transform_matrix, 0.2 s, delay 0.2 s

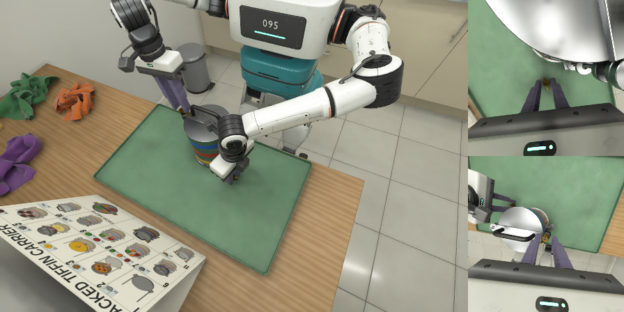R 455 -142 189, 0 15 -99, 0 -99 -15, 31. L 524 55 21, -3 -9 -100, -98 20 1, 26. Base. Camera 782 253 679, -42 -30 -85, -47 88 -7
right matrix: 1.000 -0.004 0.001 0.455 -0.004 -0.989 0.151 -0.142 0.001 -0.151 -0.989 0.189; gripper: 0.031
left matrix: -0.195 -0.980 -0.026 0.524 -0.976 0.197 -0.095 0.055 0.098 0.007 -0.995 0.021; gripper: 0.026
base: 0.000 0.000 0.000

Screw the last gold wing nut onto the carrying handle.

right matrix: 1.000 -0.003 0.001 0.455 -0.004 -0.989 0.151 -0.142 0.001 -0.151 -0.989 0.189
left matrix: -0.195 -0.980 -0.025 0.524 -0.976 0.197 -0.095 0.055 0.098 0.006 -0.995 0.019; gripper: 0.000
